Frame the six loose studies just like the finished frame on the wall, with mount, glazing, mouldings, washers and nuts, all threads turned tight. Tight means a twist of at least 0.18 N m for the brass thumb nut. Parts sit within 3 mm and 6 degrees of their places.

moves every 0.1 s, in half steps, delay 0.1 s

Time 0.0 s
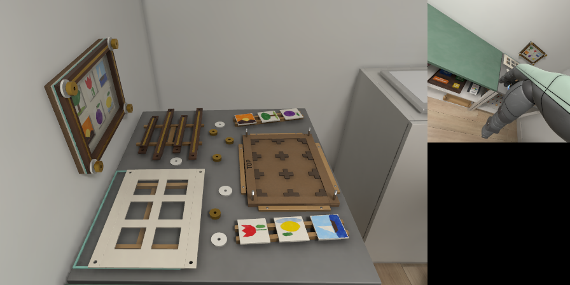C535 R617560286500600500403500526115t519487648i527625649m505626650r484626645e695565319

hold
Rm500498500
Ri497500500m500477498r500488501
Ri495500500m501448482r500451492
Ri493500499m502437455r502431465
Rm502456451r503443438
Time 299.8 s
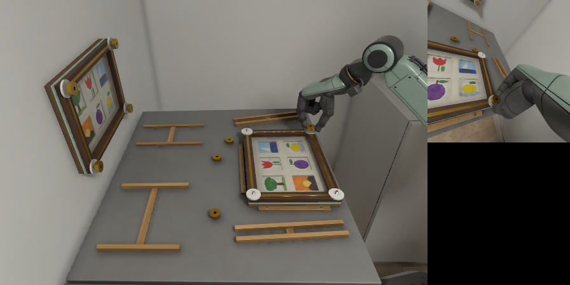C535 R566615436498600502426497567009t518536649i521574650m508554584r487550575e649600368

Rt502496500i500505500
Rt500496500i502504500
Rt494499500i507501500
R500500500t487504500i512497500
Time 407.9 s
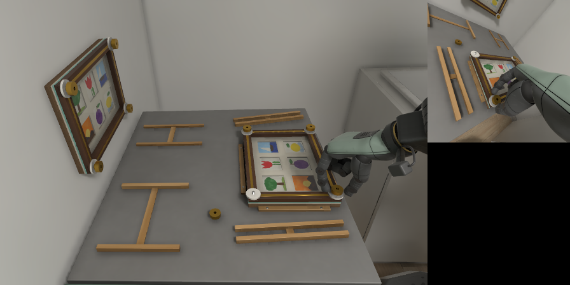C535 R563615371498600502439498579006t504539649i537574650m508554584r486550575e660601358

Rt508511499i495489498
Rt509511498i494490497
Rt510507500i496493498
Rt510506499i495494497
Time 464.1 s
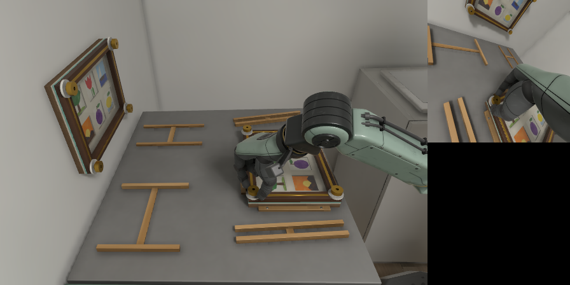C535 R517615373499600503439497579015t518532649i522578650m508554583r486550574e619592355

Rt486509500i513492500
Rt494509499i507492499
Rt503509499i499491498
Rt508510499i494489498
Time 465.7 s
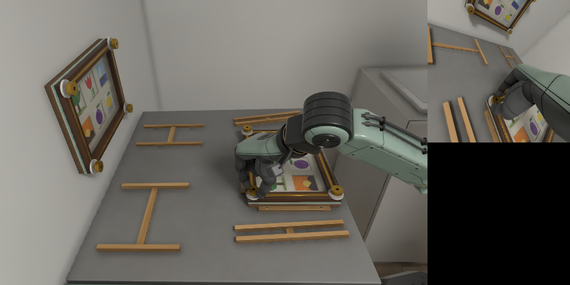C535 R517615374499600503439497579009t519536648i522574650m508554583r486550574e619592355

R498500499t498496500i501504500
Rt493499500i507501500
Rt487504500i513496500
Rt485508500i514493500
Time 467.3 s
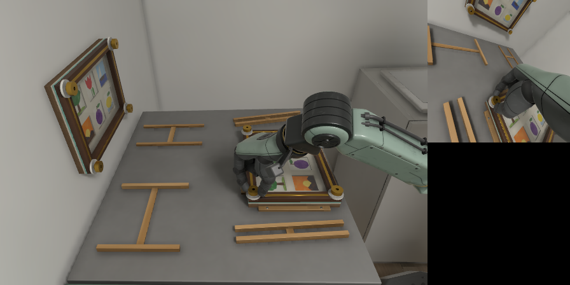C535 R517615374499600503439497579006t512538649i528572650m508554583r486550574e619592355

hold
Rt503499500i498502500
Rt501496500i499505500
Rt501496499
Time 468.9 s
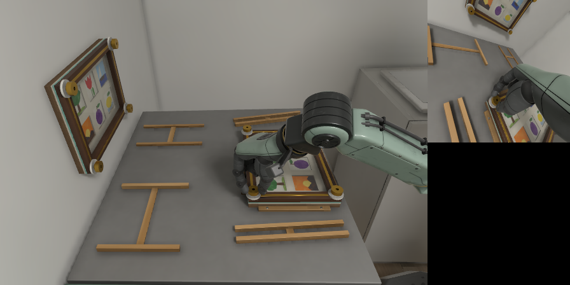C535 R517615373499600503439497579000t506542648i533568650m508554583r486550574e619592355

Rt513507497i494494496
Rt513508497i494492496
Rt512510497i494491496
Rt511511497i496490497
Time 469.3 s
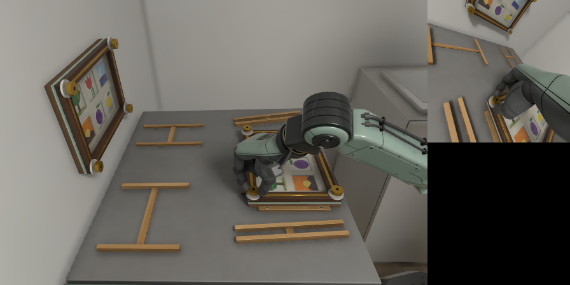C535 R517615373499600503439497579007t512537648i527572650m508554583r486550574e619592355

Rt505500500i497501500
Rt503498500i499503500
Rt501496500i500504500
Rt499497500i503503500
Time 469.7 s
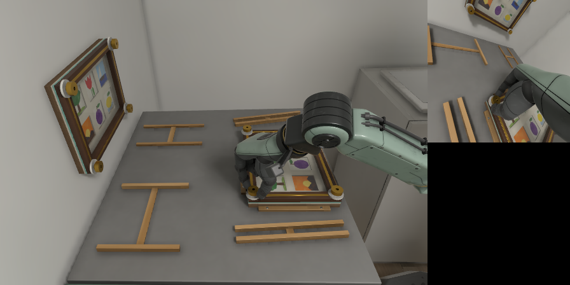C535 R517615374499600503439497579012t518534649i521576650m508554583r486550574e619592355

Rt492500500i508500500
Rt486505500i513495500
Rt485509500i513492500
Rt492509499i508492499
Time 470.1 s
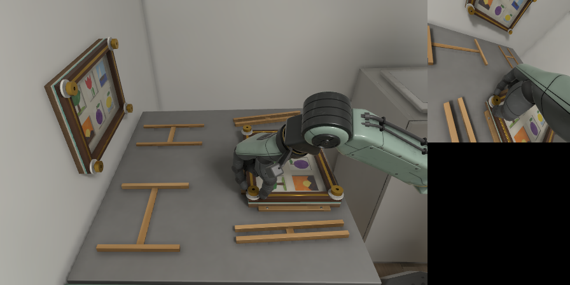C535 R517615373499600503439497579014t510533649i530577650m508554583r486550574e619592355

Rt500509499i500491498
Rt508510499i495490498
Rt510511499i494489497
Rt510507500i495493498
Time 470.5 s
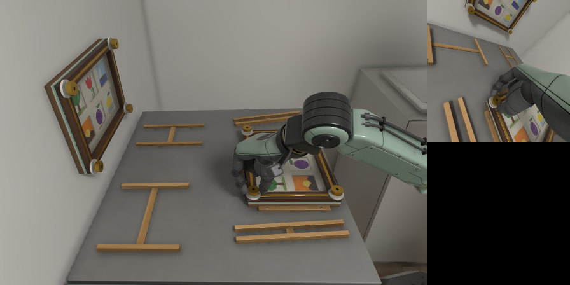C535 R517615373499600503439497579000t504542648i536567649m508554583r486550574e619592355

Rt510506499
Rt511506499i495494497
Rt511507498i494494497
Rt512507497i493494496
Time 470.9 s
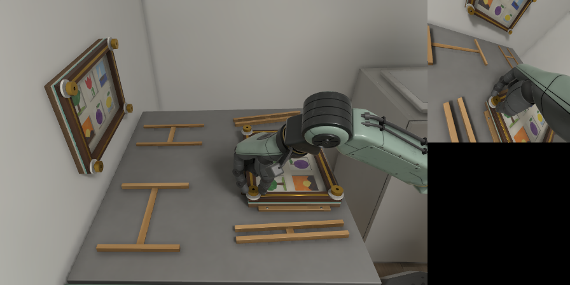C535 R517615374499600503439497579001t506541649i534568650m508554583r486550574e619592355

Rt512508497i493493496
Rt511509497i494492497
Rt510510497i496491497
Rt508511497
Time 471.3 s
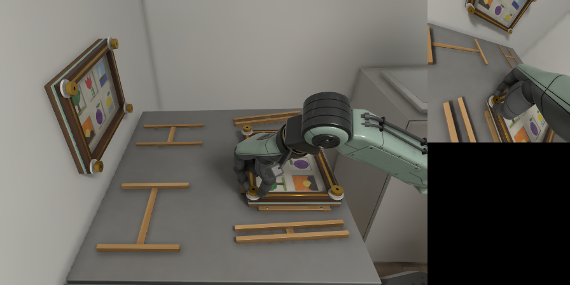C535 R517615374499600503439497579008t515536648i524573650m508554583r486550574e619592355

Rt502498500i498502500
Rt501495500i500505500
Rt500496500i501505500
R500500500t494498500i506502500
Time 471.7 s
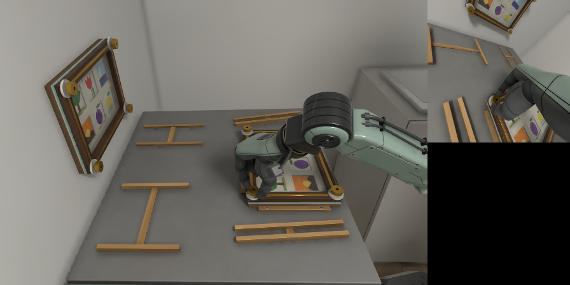C535 R517615374499600503439497579011t519535648i521575650m508554583r486550574e619592355

Rt487503500i511498500
Rt485507500i514493500
Rt489509500i510492500
Rt497509499i503492499
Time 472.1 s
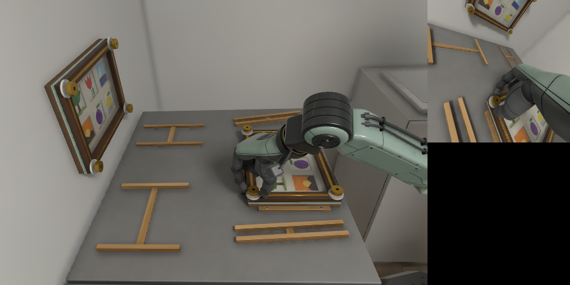C535 R517615373499600503439497579011t507535649i533575650m508554583r486550574e619592355

Rt505510499i497490498
Rt509511499i494489497
Rt510506500i495493498
hold
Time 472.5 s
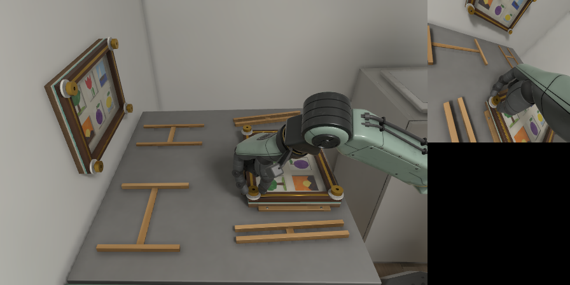C535 R517615373499600503439497579000t505543648i535566649m508554583r486550574e619592355

Rt510505499i495494497
Rt511506498i495494497
Rt512506498i494494497
Rt512507498i493493497
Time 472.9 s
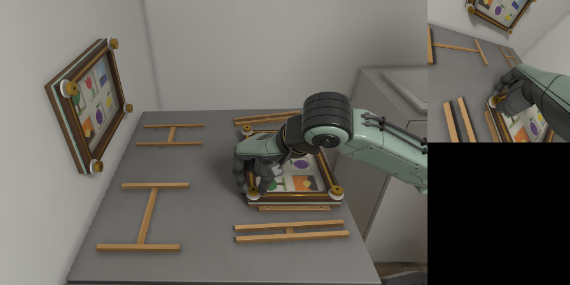C535 R517615373499600503439497579001t507541648i533568650m508554583r486550574e619592355

Rt513508497
Ri495491497
Rt510511497
Rt505500500i497502500
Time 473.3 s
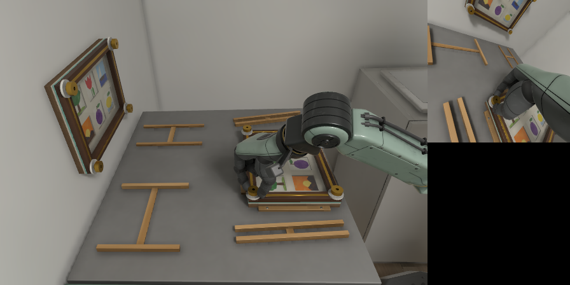C535 R517615374499600503439497579009t515536648i524573650m508554583r486550574e619592355

Rt503497500i499504500
Rt502496499i500505499
Rt496497499i503503499
Rt490501500i509500500
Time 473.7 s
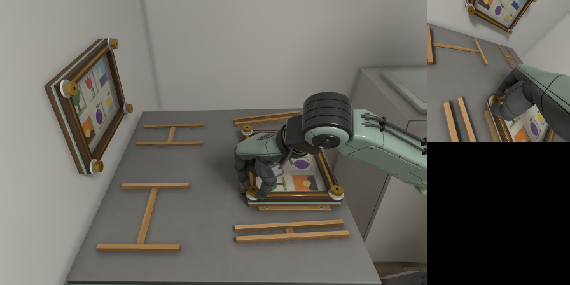C535 R517615373499600503439497579014t519533648i522577650m508554583r486550574e619592355

Rt485506500i513495500
Rt486509500i513492500
Rt493509500i506492500
Rt502509500i499491499
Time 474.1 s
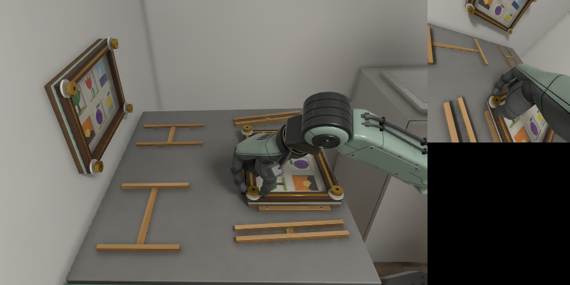C535 R517615373499600503439497579008t504537648i536574650m508554583r486550574e619592355

Rt508511499i494489497
Rt509510499i494489497
Rt510506500i495493498
R500500500t510505499
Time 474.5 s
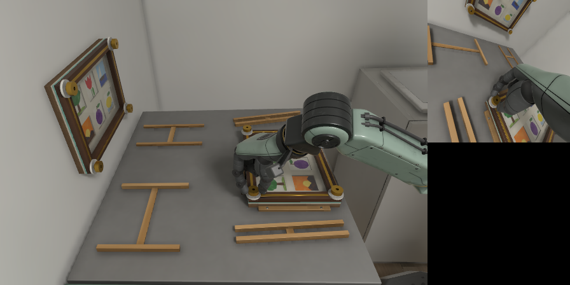C535 R517615373499600503439497579000t504543648i535567650m508554583r486550574e619592355

Rt511505499i495494497
Rt512506498i494494496
Rt513507498i494494496
Rt513508497i494493496
